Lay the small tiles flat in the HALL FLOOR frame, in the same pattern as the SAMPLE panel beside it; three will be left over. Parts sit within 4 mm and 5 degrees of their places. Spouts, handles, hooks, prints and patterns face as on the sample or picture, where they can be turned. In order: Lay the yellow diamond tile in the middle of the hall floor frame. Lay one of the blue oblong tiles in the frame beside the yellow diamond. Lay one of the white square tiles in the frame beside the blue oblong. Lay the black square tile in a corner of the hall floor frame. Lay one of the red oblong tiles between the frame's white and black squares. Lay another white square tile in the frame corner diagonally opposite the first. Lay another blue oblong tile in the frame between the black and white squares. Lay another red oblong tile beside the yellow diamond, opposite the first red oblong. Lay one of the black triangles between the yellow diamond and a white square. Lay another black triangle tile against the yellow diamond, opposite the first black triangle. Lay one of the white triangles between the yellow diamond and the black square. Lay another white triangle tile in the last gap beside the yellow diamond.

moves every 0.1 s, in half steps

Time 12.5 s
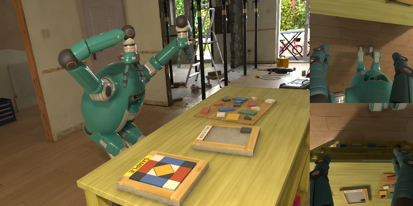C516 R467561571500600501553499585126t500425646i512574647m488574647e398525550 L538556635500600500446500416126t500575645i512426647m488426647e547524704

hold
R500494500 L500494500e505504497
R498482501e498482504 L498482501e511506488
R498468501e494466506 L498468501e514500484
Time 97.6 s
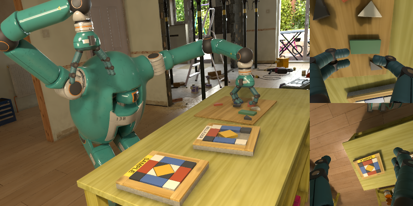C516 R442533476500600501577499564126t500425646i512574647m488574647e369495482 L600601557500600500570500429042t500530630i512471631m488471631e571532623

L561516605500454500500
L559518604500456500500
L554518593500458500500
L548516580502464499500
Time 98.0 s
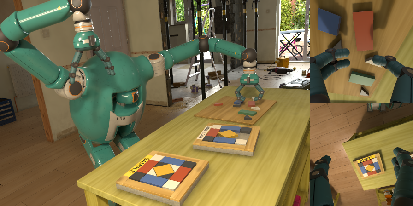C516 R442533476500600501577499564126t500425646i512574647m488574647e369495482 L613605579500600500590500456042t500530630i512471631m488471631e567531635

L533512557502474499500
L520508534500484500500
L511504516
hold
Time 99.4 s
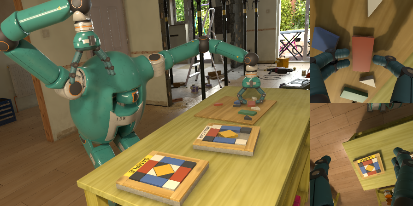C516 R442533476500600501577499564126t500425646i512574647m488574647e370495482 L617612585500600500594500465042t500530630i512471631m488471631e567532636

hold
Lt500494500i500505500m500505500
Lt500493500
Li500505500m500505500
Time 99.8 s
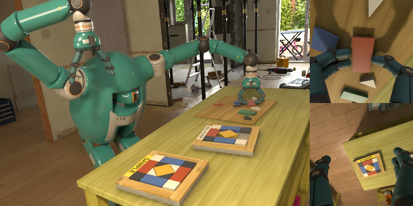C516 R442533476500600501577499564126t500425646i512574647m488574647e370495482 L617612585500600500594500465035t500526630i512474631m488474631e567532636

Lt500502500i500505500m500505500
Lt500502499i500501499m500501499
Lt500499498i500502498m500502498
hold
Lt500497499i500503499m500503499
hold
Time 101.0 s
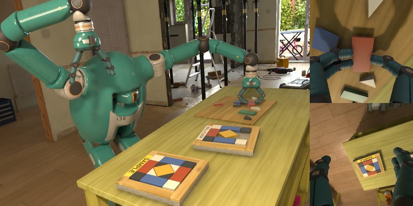C516 R442533476500600501577499564126t500425646i512574647m488574647e370495482 L617611585500600500594500465031t500526630i512477630m488477630e566532637

L500488500i500506498m500506498
L500482500t500492497
L499476496
L493468483
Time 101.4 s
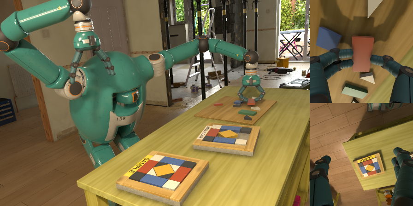C516 R442533476500600501577499564126t500425646i512574647m488574647e370495482 L617609585500600500594500465031t500525630i512477631m488477631e566531637

L484466465
L472470437500502500500
L464476411500504500500e518502460
L458484396e523504443
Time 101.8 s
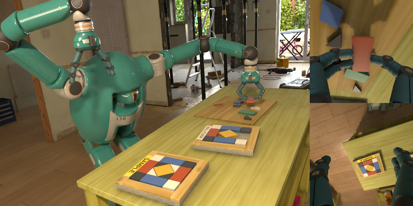C516 R442533476500600501577499564126t500425646i512574647m488574647e370495483 L611602572500600500593500464031t500525630i512477631m488477631e568531632

L454490390500504500500e524510437
L451496389500504500500e523510427
L451498389500504500500
L453498387
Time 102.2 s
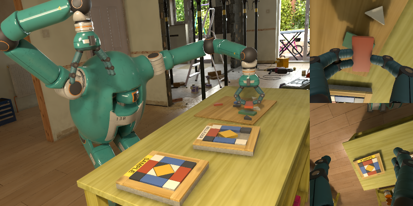C516 R442533476500600501577499564126t500425646i512574647m488574647e370495482 L600601547500600500592500461031t500525630i512477631m488477631e573533616

L451498387500504500500
L451500389
L453500389500504500500
L453502389
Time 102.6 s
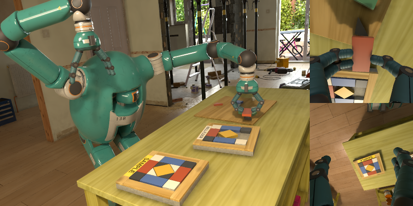C516 R442533476500600501577499564126t500425646i512574647m488574647e370495483 L590601522500600501591500459031t500525630i512477631m488477631e574536595

L451506389498504499500e483508399
L454510390e475506397
L454510392500502500500
L457510402500504500500
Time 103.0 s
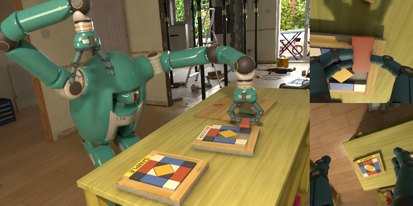C516 R442533476500600501577500564126t500425646i512574647m488574647e370495483 L579603498500600501590501457031t500525630i512477631m488477631e569539571

L464510417
L475508441
L485504463
L495502483
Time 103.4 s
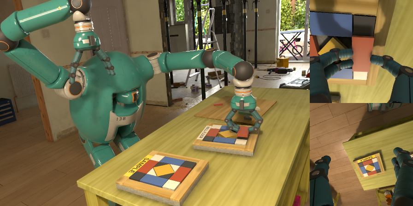C516 R442533476500600501577499564126t500425646i512574647m488574647e370495483 L573605484500600500590500456031t500525630i512477631m488477631e561542557

L499500496
hold
hold
L500498500500502500500
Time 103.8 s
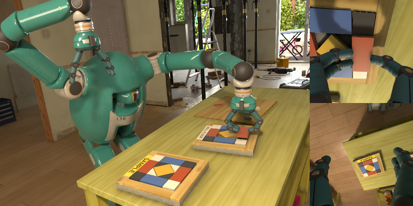C516 R442533476500600501577499564126t500425646i512574647m488574647e370495482 L573605483500600500590500455031t500525630i512477631m488477631e561542557

L498500499
L498502499
L498504499
L500506500
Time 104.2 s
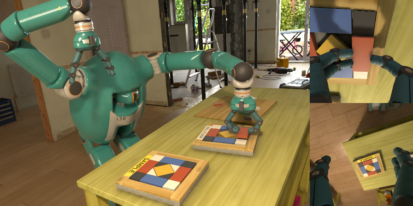C516 R442533476500600501577499564126t500425646i512574647m488574647e370495482 L573606483500600500589500455031t500525630i512477631m488477631e561542556

L500508500
L500508500
L500508500
L500508500
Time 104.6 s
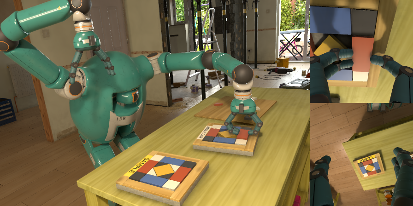C516 R442533476500600501577499564126t500425646i512574647m488574647e370495482 L573608483500600500589500455031t500525630i512477631m488477631e561543556

L500508500
L500506500
hold
L500498500
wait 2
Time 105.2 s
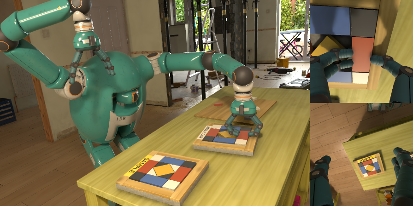C516 R442533476500600501577499564126t500425646i512574647m488574647e370495482 L573609483500600500589500455031t500525630i512477631m488477631e561544556

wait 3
Lt500493496i500505498m500505498
Lt500497498i500502499m500502499
Lt500501500i500499500m500499500
L498498501t500502500i500498500m500498500
L498492501t500504500i500496500m500496500
L500488500
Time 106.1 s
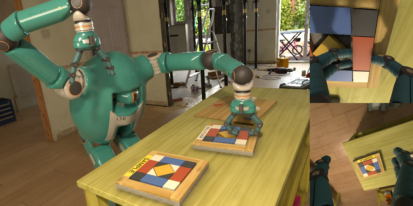C516 R442533476500600501577499564126t500425646i512574647m488574647e370495482 L573608483500600500589500455036t500528630i512475631m488475631e561543556

L500484500t500502500
L501480504t500500499
L507476517500494500500
L515478537500488500500t500493500i500505500m500505500
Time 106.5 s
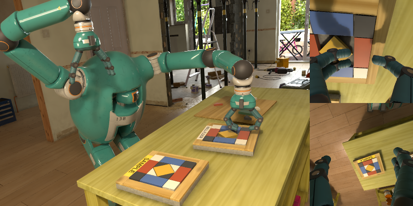C516 R442533476500600501577499564126t500425646i512574647m488574647e370495482 L574603485500600500591500458038t500528629i512473631m488473631e562541558

L527482565500478500500t500494500
L536488589500470500500i500505500m500505500
L543492606500464500500t500498500i500504500m500504500
L547496611501462502500t500498500
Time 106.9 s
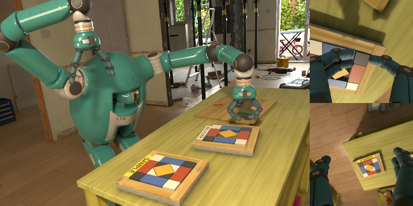C516 R442533476500600501577499564126t500425646i512574647m488574647e369495482 L582601506501600500598499480026t500523630i512479631m488479631e571538577

L547504613501462502500t500501500i500501500m500501500
L544512610501462502500t500500499i500502499m500502499
L539520599501466502500t500499500i500501500m500501500
L535524586500472500500t500498499i500502499m500502499
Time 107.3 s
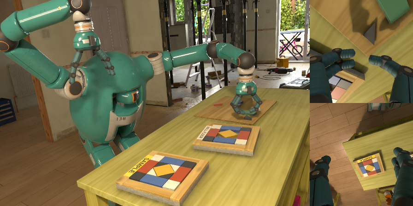C516 R442533476500600501577499564126t500425646i512574647m488574647e369495482 L591604529500600499600500507024t500522629i512481630m488481630e575537600

L526522561502480499500t500498500i500499500m500499500
L515516537502486501500i500499500m500499500
L507508517
L502502506500498500500
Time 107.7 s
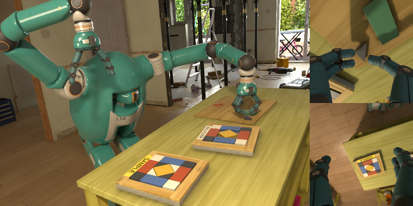C516 R442533476500600501577499564126t500425646i512574647m488574647e369495482 L594607536500600500599500516023t500521629i512480630m488480630e575537607

L500500500
hold
L499502498
L499508498
L499514498
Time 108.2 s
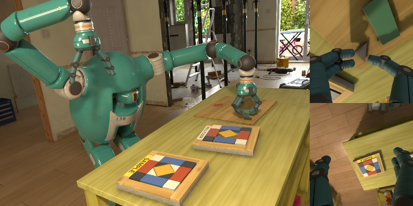C516 R442533476500600501577499564126t500425646i512574647m488574647e370495482 L594607536500600500599500516023t500521629i512480630m488480630e575537607

L499518498e500500494
L499520498
L500516500
L501512502
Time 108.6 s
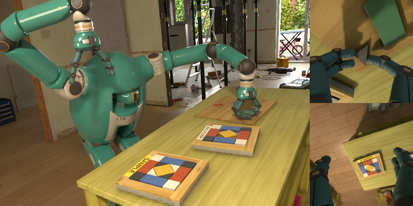C516 R442533476500600501577499564126t500425646i512574647m488574647e370495482 L594611536500600500599500516023t500521629i512480630m488480630e575538607

L500506500
hold
hold
Lt500496500i500504500m500504500
Lt500495500i500505500m500505500
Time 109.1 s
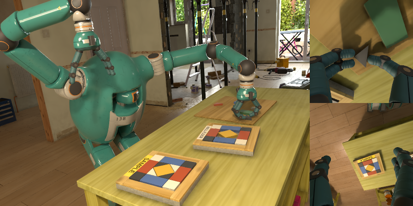C516 R442533476500600501577499564126t500425646i512574647m488574647e370495482 L594612536500600500599500516022t500520629i512481630m488481630e575538606

hold
Lt500497500i500505500m500505500
Lt500497500i500505500m500505500
Lt500500501i500502500m500502500
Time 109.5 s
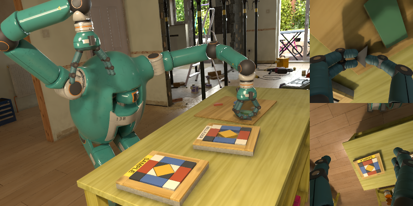C516 R442533476500600501577499564126t500425646i512574647m488574647e370495482 L594612536500600500599500516013t500516630i512486631m488486631e575538606

Lt500499499i500501499m500501499
Lt500497497i500503498m500503498
Lt500495496i500504497m500504497
hold
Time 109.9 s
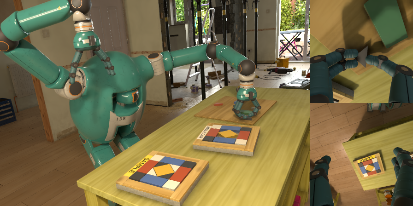C516 R442533476500600501577499564126t500425646i512574647m488574647e370495482 L594612536500600500599500516013t500516629i512486630m488486630e575538606

Lt500493497i500506498m500505498
hold
hold
L500498500t500493496
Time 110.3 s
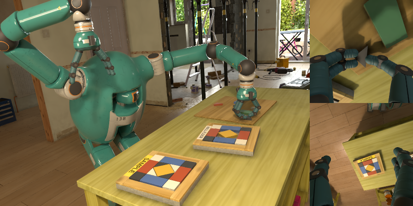C516 R442533476500600501577499564126t500425646i512574647m488574647e370495482 L594612536500600500599500516013t500516630i512486631m488486631e575538606

L500496500
L500492500
L500488500
L500482500
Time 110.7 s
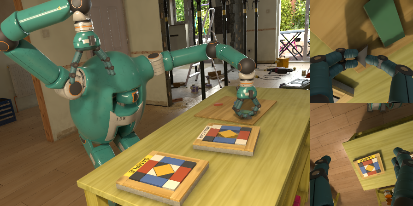C516 R442533476500600501577499564126t500425646i512574647m488574647e370495482 L594610536500600500599500516013t500516630i512486631m488486631e575537607

L498476499500502500500
L491470492500510500500
L482468482500520500500
L468472470500534500500
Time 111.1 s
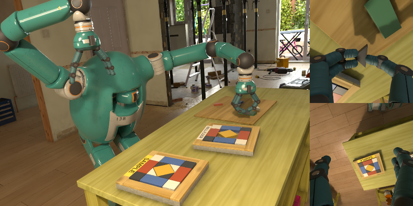C516 R442533476500600501577499564126t500425646i512574647m488574647e370495482 L591603533500600500600500505013t500516630i512486631m488486631e575536606

L457478458500546500500
L450484450500554500500
L447490447500558500500
L445498447502558499500e496500451
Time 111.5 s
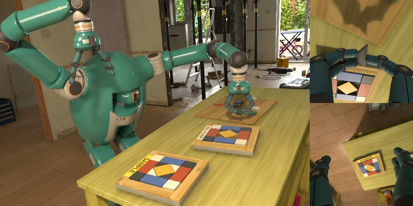C516 R442533476500600501577499564126t500425646i512574647m488574647e370495482 L582600524500600500595500469013t500516630i512486631m488486631e575536598

L445500447500558500500e495498445
L445502445500560500500
L445506447500560500500
L446512449500558500500
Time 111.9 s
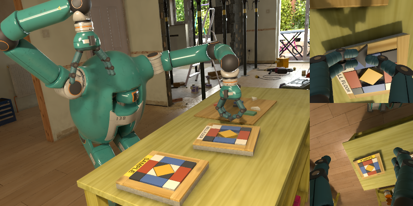C516 R442533476500600501577499564126t500425646i512574647m488574647e369494482 L568601510500600500567500426013t500516630i512486631m488486631e573536586

L448514448500556500500
L453514451500552500500
L459514460498544501500
L471512471498532501500
